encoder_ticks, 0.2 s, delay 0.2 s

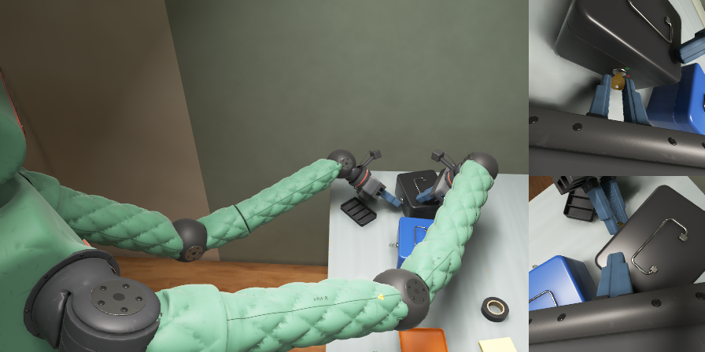R joints 62 26 -54 45 94 -88 87, 996 -262 95, -13 60 -79, 97 23 1, 0. L joints 38 -13 -12 58 39 -61 163, 986 -184 37, 37 -71 -59, -55 -69 48, 17. Torso joints 781. Camera -10 -698 1172, 50 54 -68, 69 -72 -7
2751,2345,1437,2562,3117,1049,3033,0,2482,1903,1908,2704,2488,1359,3897,17,781

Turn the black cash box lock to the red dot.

2747,2343,1433,2558,3111,1054,3031,2,2467,1915,1843,2751,2364,1399,3893,0,781
